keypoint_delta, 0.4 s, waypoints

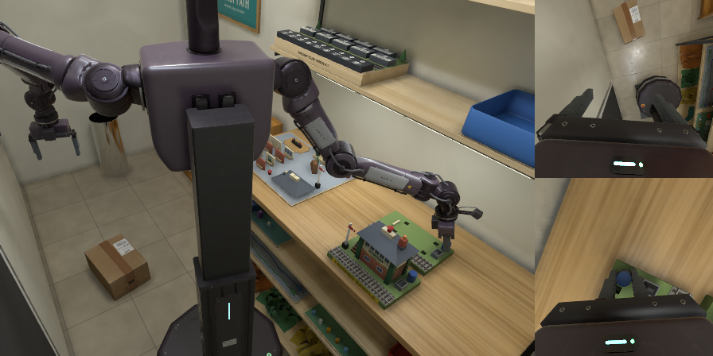R 658 897 881, 28 95 -12, -40 0 -92, 25. L -690 733 1091, 0 100 0, 95 0 31, 110. Base. Camera 941, 3 59 81, 100 -5 0

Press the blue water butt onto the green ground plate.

R498510500491500477511500523 L499501500500499500500499500 B500500500
